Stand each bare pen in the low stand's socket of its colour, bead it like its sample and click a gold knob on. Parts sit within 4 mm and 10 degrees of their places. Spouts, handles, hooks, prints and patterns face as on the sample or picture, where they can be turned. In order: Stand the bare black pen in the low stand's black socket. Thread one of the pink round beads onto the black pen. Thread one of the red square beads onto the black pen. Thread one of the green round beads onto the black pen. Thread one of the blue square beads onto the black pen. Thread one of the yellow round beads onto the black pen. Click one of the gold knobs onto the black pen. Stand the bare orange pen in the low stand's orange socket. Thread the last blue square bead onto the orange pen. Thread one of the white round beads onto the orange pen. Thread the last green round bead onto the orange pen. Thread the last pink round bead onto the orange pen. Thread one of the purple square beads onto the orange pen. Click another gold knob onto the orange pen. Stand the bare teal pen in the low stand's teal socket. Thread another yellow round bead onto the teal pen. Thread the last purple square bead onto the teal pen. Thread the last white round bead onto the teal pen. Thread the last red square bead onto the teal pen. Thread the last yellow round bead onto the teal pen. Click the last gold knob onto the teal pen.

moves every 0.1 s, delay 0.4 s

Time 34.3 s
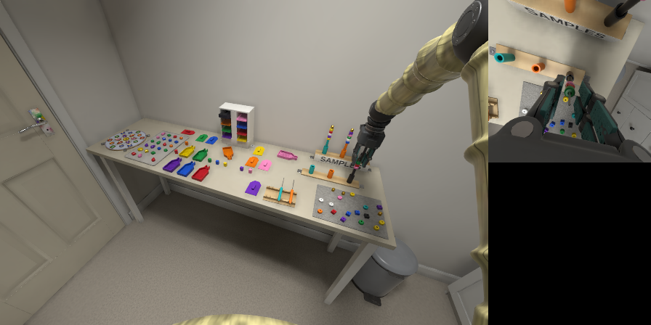C539 R628627417499600501592501462029e588502325

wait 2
R496499490
R491499479
R487499466
R485503456500499500500
R486511452500497500500
R489520452500495500500
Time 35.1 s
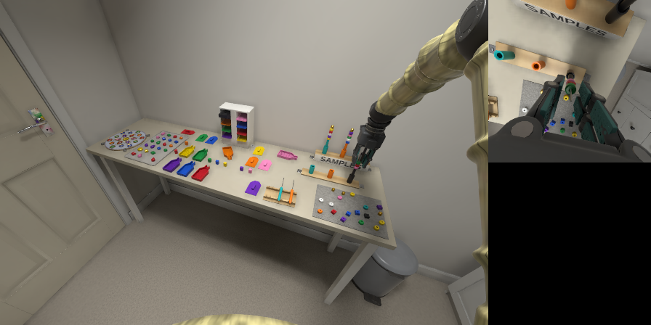C539 R626627413499600501592501462029e587499323

R491524452500495500500
R491525454499495500492
R491528458499496500500
R493532465499497500500
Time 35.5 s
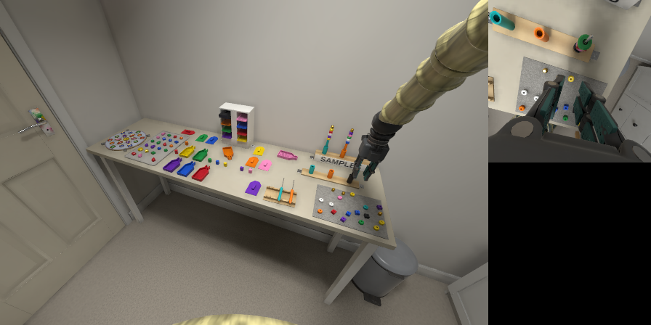C539 R621631396500600502594501465029e586491316

R496528477499498500500
R498521488500498500500
R498510495500499500500
hold
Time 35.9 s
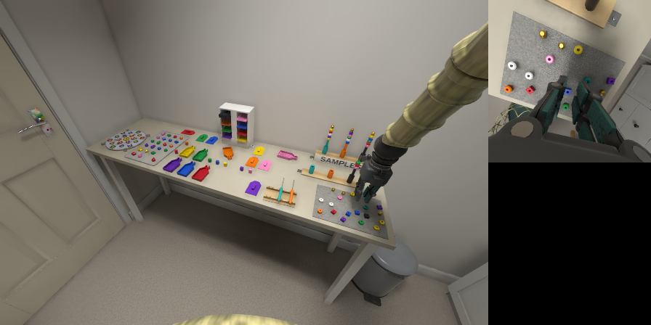C539 R617643377500600502596501471021e588487312

hold
R500500500
hold
hold
